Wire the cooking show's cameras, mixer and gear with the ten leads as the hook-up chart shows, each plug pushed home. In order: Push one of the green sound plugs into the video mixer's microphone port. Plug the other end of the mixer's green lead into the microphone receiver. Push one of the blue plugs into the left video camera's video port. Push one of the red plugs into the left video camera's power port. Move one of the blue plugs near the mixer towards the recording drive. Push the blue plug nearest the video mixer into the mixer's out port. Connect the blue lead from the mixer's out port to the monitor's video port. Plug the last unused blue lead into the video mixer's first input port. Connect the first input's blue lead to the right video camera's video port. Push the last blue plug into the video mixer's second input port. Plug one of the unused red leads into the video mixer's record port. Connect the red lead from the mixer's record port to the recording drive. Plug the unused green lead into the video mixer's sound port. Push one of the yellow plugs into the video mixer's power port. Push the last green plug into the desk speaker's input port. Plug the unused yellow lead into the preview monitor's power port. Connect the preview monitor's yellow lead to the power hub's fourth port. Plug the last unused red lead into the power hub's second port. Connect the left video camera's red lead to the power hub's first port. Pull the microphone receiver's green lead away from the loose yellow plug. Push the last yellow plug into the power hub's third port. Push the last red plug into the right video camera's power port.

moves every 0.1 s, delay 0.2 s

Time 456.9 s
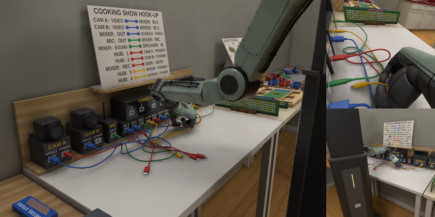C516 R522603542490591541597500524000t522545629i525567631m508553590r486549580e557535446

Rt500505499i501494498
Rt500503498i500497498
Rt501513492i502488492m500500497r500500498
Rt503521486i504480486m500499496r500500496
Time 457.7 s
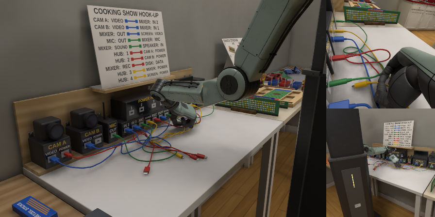C516 R522603542490591541597500524000t523550628i526561629m508552586r486549576e557535446

R501492496m500500496r500501497
R502489495m500500496r500501497
R504488493t504523485m500500496r500501497
R505488492m500500497r500501497
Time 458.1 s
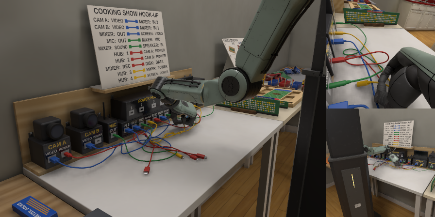C516 R523600541490591541597500524000t522549628i526561629m508552581r486549572e558535445

R504490493m500501498
R503494496m500501498r500501498
Rm500502499r500501499
Rm500501499r500501499
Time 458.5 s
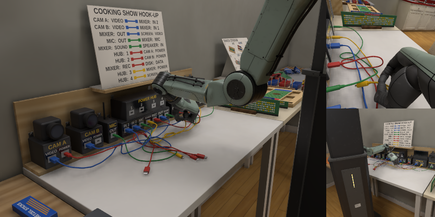C516 R525595538490591541597500524000t522549628i526561629m508553577r486551569e561537442

hold
hold
hold
R502497496
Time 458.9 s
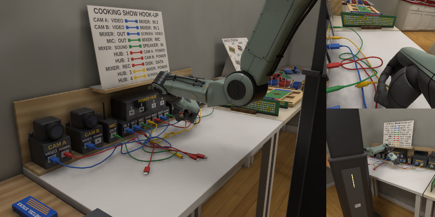C516 R525595538490591541597500524000t522549628i526561629m508554576r486552567e561537442

R506494492
R511493487500501500500
R515494483500502500500
R518498480500503500500
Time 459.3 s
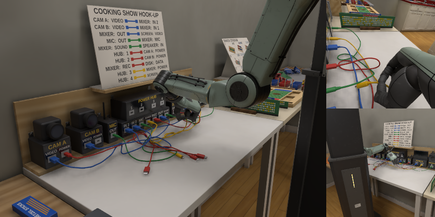C516 R527593536490591541597500524000t522549628i526561629m508554576r486552567e562538440

R519502479500504500500
R519505479500504500500
R518507480500504499500
R516510482500505499500
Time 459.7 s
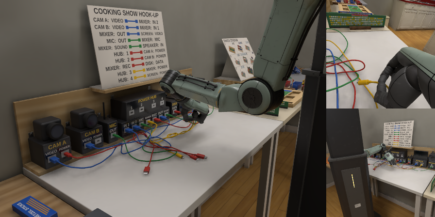C516 R534593527491591542598501519000t522549628i526561629m508554576r486552567e569541433

R514511483500504500500
R512512484500504500500
R511512485
R509511487499502500500
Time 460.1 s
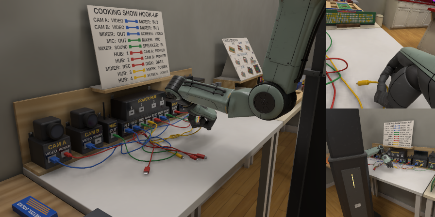C516 R542597519494590542599500513000t522549628i526561629m508554576r486552567e575543427

R507510488
R505509489
R505508490
R504506492
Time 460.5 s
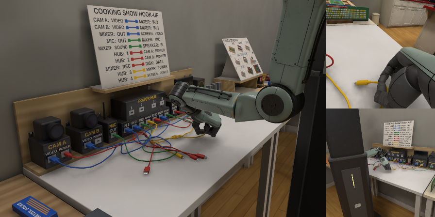C516 R545602513496591542600500510000t522549628i526561629m508554576r486552567e579543423

R502504495
R501503497
hold
hold
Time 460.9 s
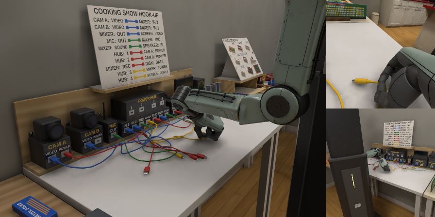C516 R546604510496591542600500510000t522549628i526561629m508554576r486552567e581544420

hold
hold
R499501501t504520487i504483488m500500501r500500501
R498502502t501508494i501495495m500500502r500498505
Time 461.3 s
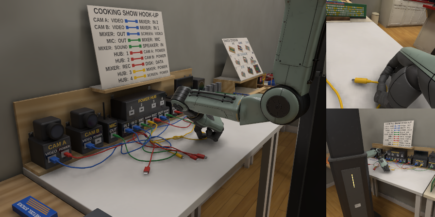C516 R547605510496591542600500510000t522549628i526561629m508554576r486552567e581544420

Rt501492501i499510500m500500507r500497509
Rt500486502i498515501m500499508r500499508
R500500500t500485502i498516502r500499507
Rm500500503
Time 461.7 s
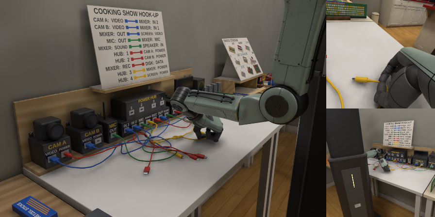C516 R546605510496591542600500510000t522546628i525567629m508554580r486549574e580544421

Rt500498500i500502501m500499506r500499503
Rt500501500
Ri500498500
hold
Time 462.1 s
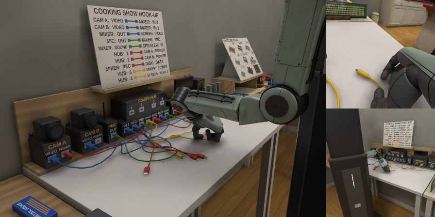C516 R546605510496591542600500510011t522535629i524578631m508552588r486548580e580544421

hold
R501499504501501500500
R501499509501502501500
R501499513501503502500
R502500515502504502500
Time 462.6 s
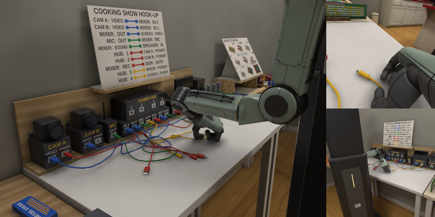C516 R546605511496590543600500509009t522536629i523577631m508552590r486548580e580543421

R503501515502504501500
R503501514501503501500
R501501511501503501500
R501501507501502501500
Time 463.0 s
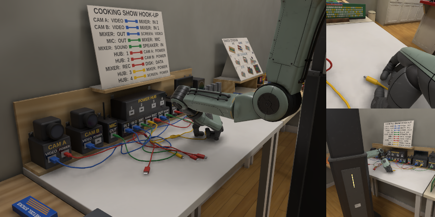C516 R547605518496589545600503504009t522536629i523577631m508552590r486548580e577543425

R501501504
R500500501
hold
hold
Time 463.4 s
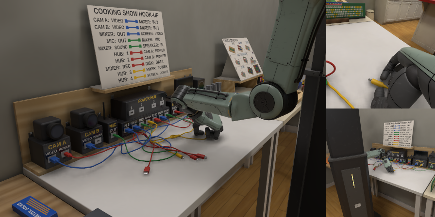C516 R548606521496589545600504501009t522536629i523577631m508552590r486548580e576543427

Ri500498500
Rt500503500i500495500
hold
Rt500504500i501495500
Ri501495500
Ri501495500
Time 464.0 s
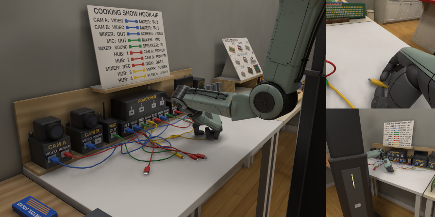C516 R548606521496589546600504501005t522538629i524573631m508552590r486548580e576543427

Rt500503500i500495500
Rt500504500i500498500
Rt500504498i500496498m500501499r500500499
Rt502512493i503488493m500500497r500500497
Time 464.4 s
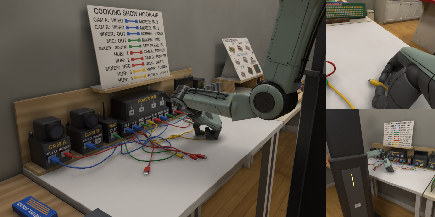C516 R548606521496589546600504501000t522541629i525568631m508552590r486548580e576543427

R500500500t503520487i504480486m500499496r500500496
Rt503522487i504479485m500500496
Ri503478485m500500496r500500496
Rt503518491i503482489m500500496
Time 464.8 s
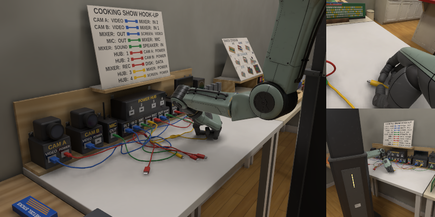C516 R548606521496589545600504501000t522543628i527567631m508552587r486548577e576543427

Rt502513493i502485491m500500496r500500497
Rt502510495i502488493m500500496r500501497
Rm500500496r500501497
Rm500500496r500501497
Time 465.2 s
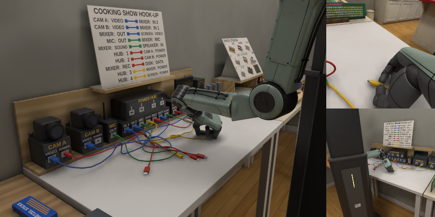C516 R548606521496589546600504501000t522543629i525566631m508552582r486548573e576543427

Rm500501497r500501497
hold
R500499500
R500496500m500501499r500502499
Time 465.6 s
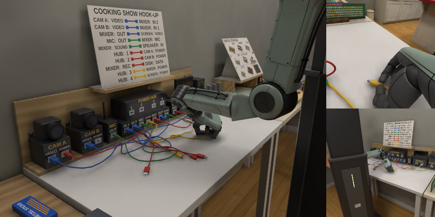C516 R548606521496589546600504501000t522543629i525566631m508552577r486550569e576543427

R500492500
R501488500
R501487500
R500492500
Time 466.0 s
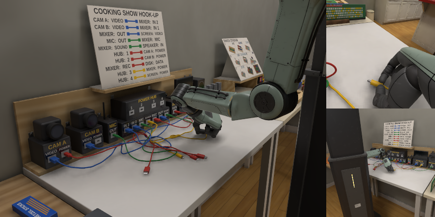C516 R547604521496589546600504501000t522543629i525566631m508554576r486552568e576543427

hold
hold
R496494502500496500500
R493487506500491500500
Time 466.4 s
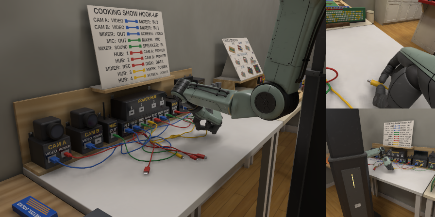C516 R548600521496589546600504501000t522543629i525566631m508554576r486552568e576543426

R488481510500485500500
R483477513500479500500
R479475515501476500500
R476475516501476500500t502513493i503486491
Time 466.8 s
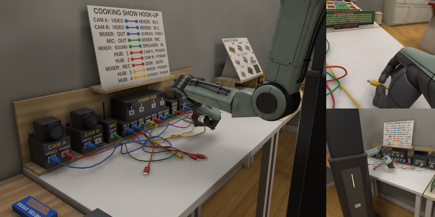C516 R544595524490589544599504515000t522543629i525566631m508554576r486552568e577543425

R474477518500477499500t503516492i504484490
R472481520499477499500t503518490i504482488
R469486521497479498500t503520488i504480486
R467489523496481497500t504522487i505478484
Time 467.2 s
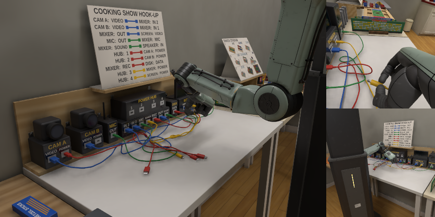C516 R533584531475589537587503549000t522543629i525566631m508554576r486552568e578543425

R468492523497484497500t504523486i505477483
R471496521497487498500
R476499517498493499500
R482500514500498500500
